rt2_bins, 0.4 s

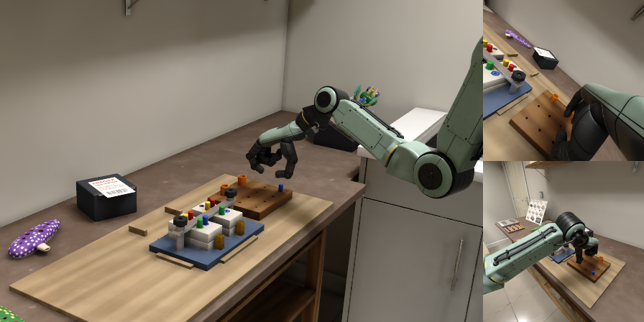R 648 76 899, 8 4 -100, 89 44 9, 17, tips 22 31 128, 23 81 131, 8 52 90, -13 49 79. Base. Camera -459 1140 1477, 71 -62 -33, -64 -76 5

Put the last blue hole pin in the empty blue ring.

0 141 85 103 130 128 108 218 128 128 128 128 128 128 128 128 128 128 128 128 128 128 128
